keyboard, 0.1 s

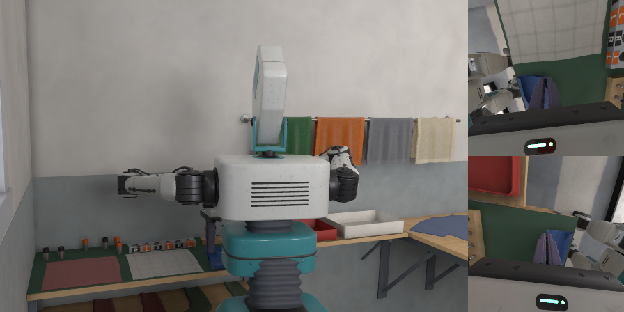R 128 560 1663, 1 100 -3, 35 -3 -93, 3. L -78 560 1591, 1 100 -3, -35 3 93, 9. Base. Camera 609, 0 13 99, 100 -2 0

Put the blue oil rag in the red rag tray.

R> r9 x3 L> r10 s1 x2
